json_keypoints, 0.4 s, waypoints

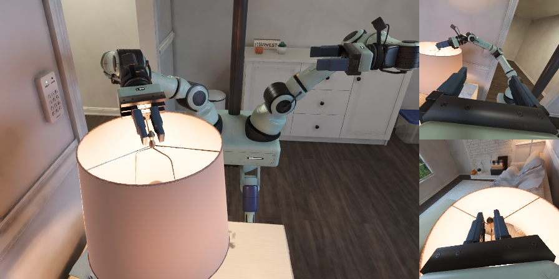R 587 -176 1206, 82 41 -40, 44 -90 0, 22. L 271 207 1287, -4 -100 -7, -100 4 6, 94. Camera 1123 -28 1511, -86 -5 -50, -7 100 1
{"right": {"points": [488.9, -225.0, 1254.1, 577.9, -157.3, 1205.8, 596.7, -195.2, 1205.9]}, "left": {"points": [275.9, 326.7, 1295.6, 214.0, 209.2, 1290.8, 327.7, 204.9, 1283.7]}}

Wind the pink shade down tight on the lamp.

{"right": {"points": [506.7, -254.0, 1249.9, 572.4, -162.8, 1203.0, 601.2, -193.1, 1203.0]}, "left": {"points": [276.1, 327.1, 1295.3, 214.2, 209.7, 1290.5, 327.9, 205.3, 1283.4]}}
